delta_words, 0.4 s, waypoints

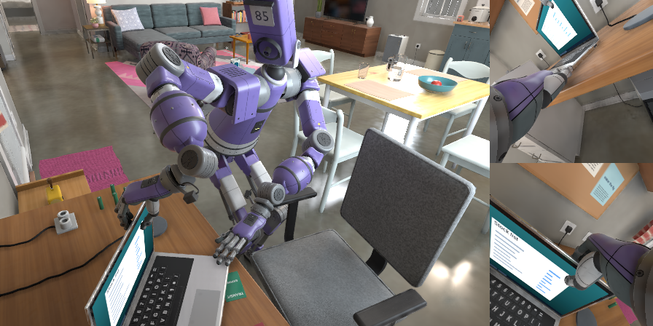R -242 518 553, -26 96 -3, -96 -27 -7, 18, tips 13 32 124, 21 65 126, 4 65 125, -13 65 122. L -7 757 685, -20 93 -30, 55 36 75, 30, tips 55 -104 75, 28 -143 97, 5 -154 101, -17 -144 98. Camera 1472, 1 52 85, 100 -3 0

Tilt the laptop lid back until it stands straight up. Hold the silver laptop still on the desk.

R left 16 near 1 tipleft 3 close 15t505522492i500500500m500500500r500500500 L right 15 down 28 away 4 tipaway 6 ccw 2 tipright 3 close 14i497519517m497524520r496514513
